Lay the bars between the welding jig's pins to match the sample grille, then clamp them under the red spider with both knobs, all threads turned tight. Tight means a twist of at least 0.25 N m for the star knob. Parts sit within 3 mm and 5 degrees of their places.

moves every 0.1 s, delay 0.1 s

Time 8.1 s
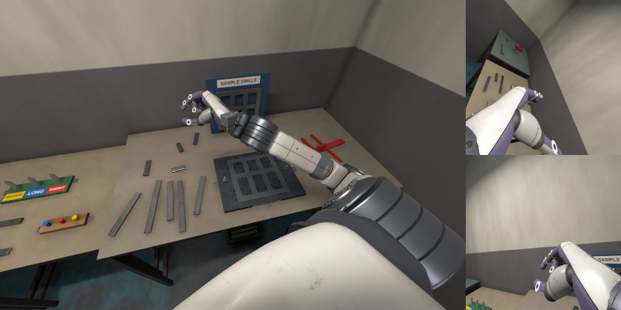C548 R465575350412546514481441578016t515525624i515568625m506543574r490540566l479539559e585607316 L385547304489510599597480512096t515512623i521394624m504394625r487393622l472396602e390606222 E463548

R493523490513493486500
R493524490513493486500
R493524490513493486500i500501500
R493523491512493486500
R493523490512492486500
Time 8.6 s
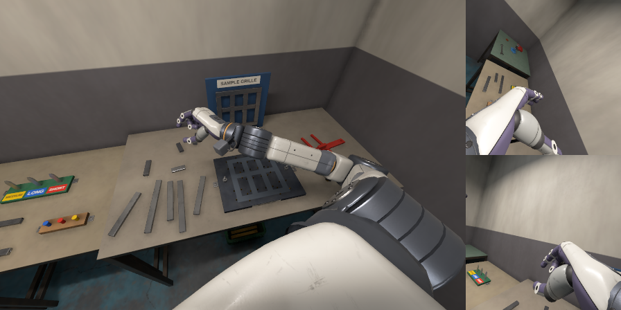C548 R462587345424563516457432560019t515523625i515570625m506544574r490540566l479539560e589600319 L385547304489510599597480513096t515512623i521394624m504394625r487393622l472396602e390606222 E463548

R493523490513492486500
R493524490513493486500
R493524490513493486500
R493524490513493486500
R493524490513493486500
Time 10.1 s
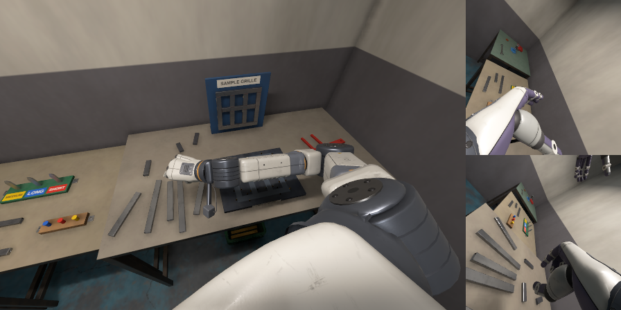C548 R453625331468581549406467494019t515523625i515570625m506544574r490540566l479539560e571600331 L385547304489510599597480513096t515512623i521394624m504394625r487393622l472396602e390606222 E463548

R494526490512493486500
R494528490512493486500
R494531490513493486500
R494535490512494487500e479511498
R495536492509495490500e484511496
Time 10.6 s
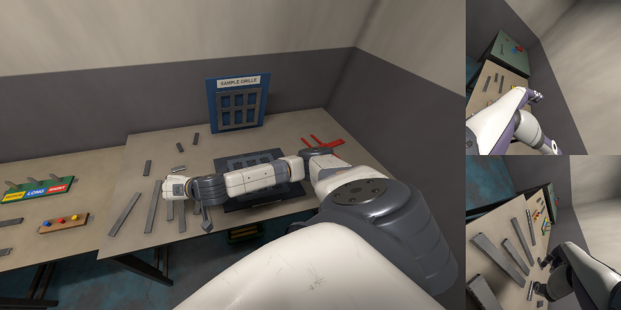C548 R451639326481575563403493478019t515523625i515570625m506544574r490540566l479539560e561605331 L385547304489510599597480513096t515512623i521394624m504394625r487393622l472396602e390606222 E463548

R496534494506497494500e490511494
R498529497503498497500
R499520498
R500510500
hold
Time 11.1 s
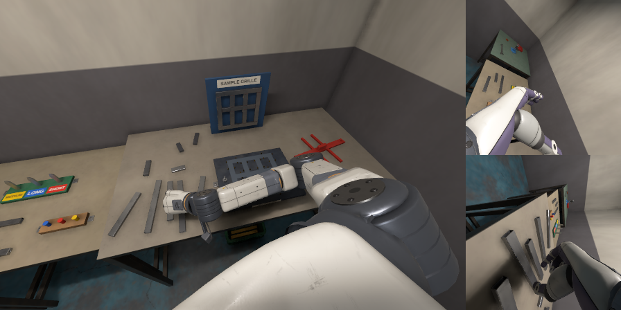C548 R450652325483573567403500475019t515523625i515570625m506544574r490540566l479539560e558609328 L385547304489510599597480512096t515512623i521394624m504394625r487393622l472396602e390606222 E463548

R500500500500500500500
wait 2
R500501500
R499503501
R499505501
R499506501
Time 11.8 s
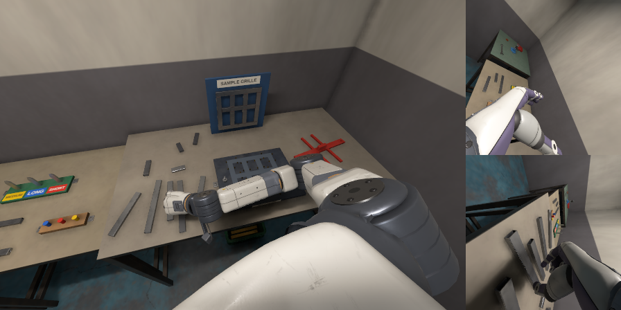C548 R449653325483573567403500475019t515523625i515570625m506544574r490540566l479539560e558609328 L385547304489510599597480512096t515512623i521394624m504394625r487393622l472396602e390606222 E463548

R499506500
R499506500
R499506500
R499507500
R499507500
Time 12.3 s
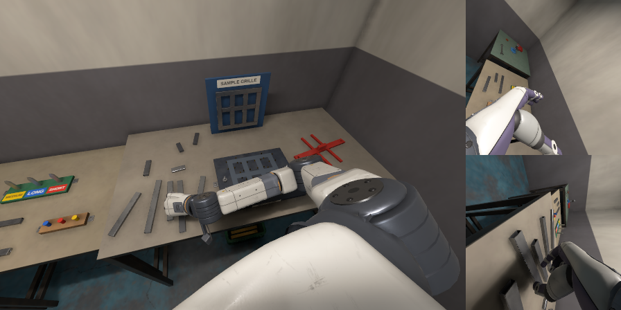C548 R449656325483573567403500475019t515523625i515570625m506544574r490540566l479539560e558610327 L385547304489510599597480512096t515512623i521394624m504394625r487393622l472396602e390606222 E463548

R500506500
R500505501
R500505501
R500506501
R500505500
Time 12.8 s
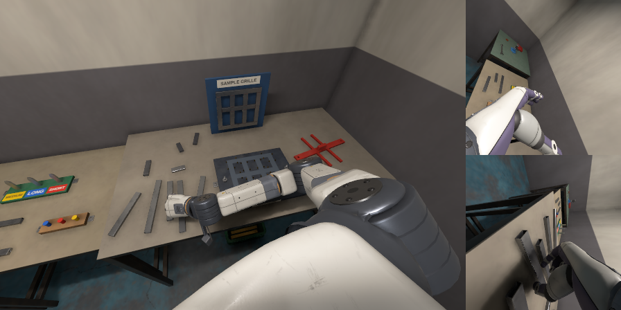C548 R449658325483573567403500475019t515523625i515570625m506544574r490540566l479539560e558611326 L385547304489510599597480512096t515512623i521394624m504394625r487393622l472396602e390606222 E463548

R500505500
R500500500
Rt501501500i500501500
hold
hold
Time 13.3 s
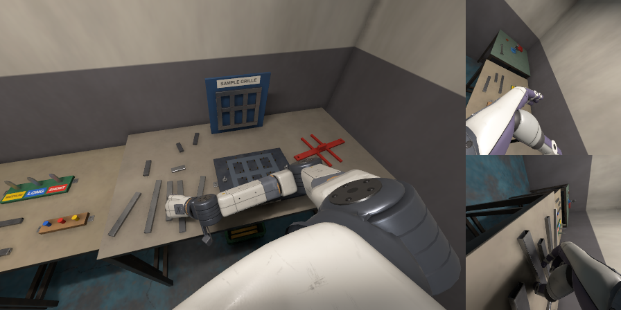C548 R449659325483573567403500475019t515523625i515570625m506544574r490540566l479539560e558611326 L385547304489510599597480512096t515512623i521394624m504394625r487393622l472396602e390606222 E463548

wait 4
R500501500t500506500i500496500
hold
Rt500506500i500495500
Rt501505500i500495500
Ri500495500
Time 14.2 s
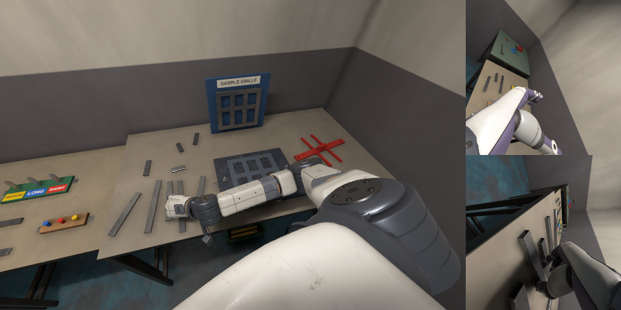C548 R449659325483573567403500475012t514529625i515567625m506543574r490540566l479539560e558612326 L385547304489510599597480512096t515512623i521394624m504394625r487393622l472396602e390606222 E463548

Rt501504499i500496499
Rt502512496i502489496m500500497r500500497l500500498
Rt502514495i502487495l501500497
R500499500t501508497i501493498m500500497r500500497
R500494500500499500500m500500497r500500497l501501497
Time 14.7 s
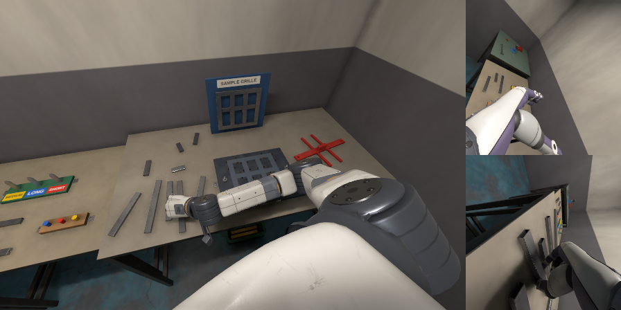C548 R449659325483573567403500475008t515531624i515564625m506544572r490540563l479539557e558612326 L385547304489510599597480512096t515512623i521394624m504394625r487393622l472396602e390606222 E463548

R500485500500500500500t501508498i501492498m500500497r500500497
R503472500500502500500t501509498m500500497r500500497l500500498
R507463500500505500500m500500497r500500497l500500498
R516463501500510500500t501511497i502489497m500500497l500500498
R524470503500516500500t501513496i502487496m500500497r500501497l500501498
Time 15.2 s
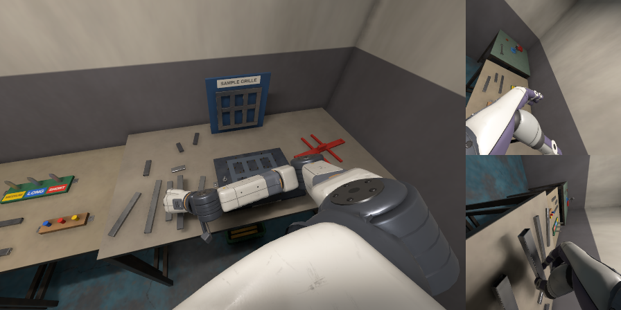C548 R452646325487573567402500481008t515531624i515565625m506544567r490540559l479540554e559609328 L385547304489510599597480512096t515512623i521394624m504394625r487393622l472396602e390606222 E463548

R530480503500519500500t501516495i502484495m500500497l500501498
R531488503500520500500t501518494i502483494m500500497e507505494
R532494504501521500500t501520493i503481493m500501498r499501499l500501499e507506492
R532497504501521500500t502521493i504480493l500501499e507507491
R532500504500521499500m500501499
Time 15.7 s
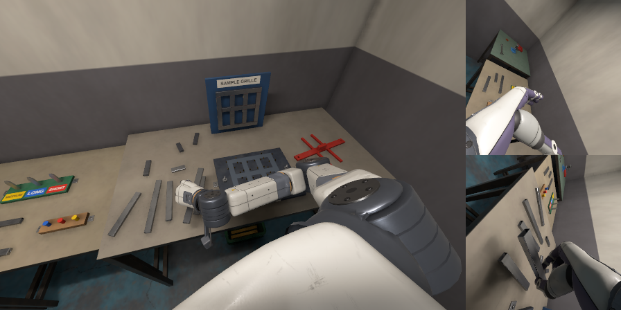C548 R468640327510573568401499515008t515532624i516564625m506544563r490542557l478541551e563611325 L385547304489510599597480512096t515512623i521394624m504394625r487393622l472396602e390606222 E463548

R532501504500520499500i503480493r500501499
R532500504500521500500
R532499505501520500500
R532500504500520500500
R532500505500520499500
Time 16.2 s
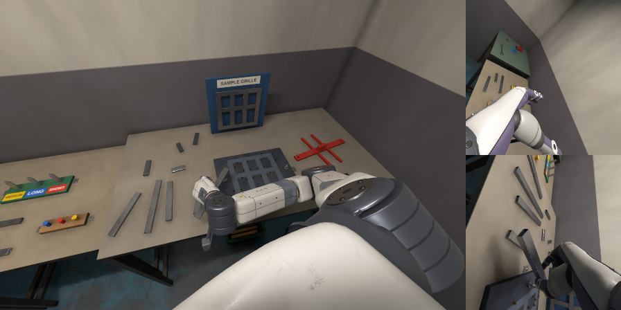C548 R485640329532573560412500547008t515532624i515564625m506545562r490542556l478542551e567614320 L385547304489510599597480512096t515512623i521394624m504394625r487393622l472396602e390606222 E463548

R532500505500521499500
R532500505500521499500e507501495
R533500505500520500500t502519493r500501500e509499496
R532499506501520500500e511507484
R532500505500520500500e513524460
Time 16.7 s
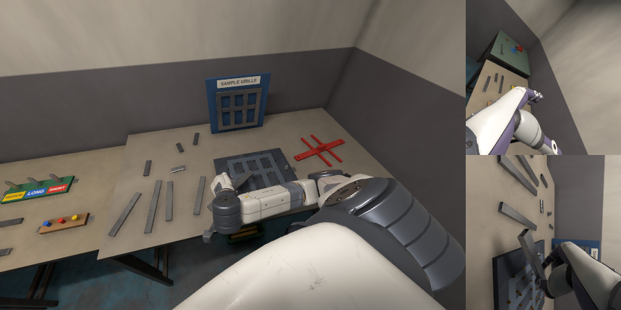C548 R502640332551573546434500575008t515532624i515564625m506545562r490543556l478542551e572615316 L385547304489510599597480512096t515512623i521394624m504394625r487393622l472396602e390606222 E463548

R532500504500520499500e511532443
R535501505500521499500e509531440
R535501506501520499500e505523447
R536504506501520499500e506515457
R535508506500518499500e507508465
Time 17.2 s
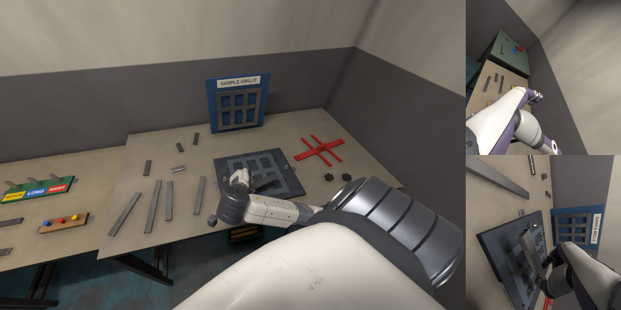C548 R520641333564573525463500593000t515542621i517553621m506545562r490543556l478542551e577627291 L385546304489510599597480512096t515512623i521394624m504394625r487393622l472396602e390606222 E463548

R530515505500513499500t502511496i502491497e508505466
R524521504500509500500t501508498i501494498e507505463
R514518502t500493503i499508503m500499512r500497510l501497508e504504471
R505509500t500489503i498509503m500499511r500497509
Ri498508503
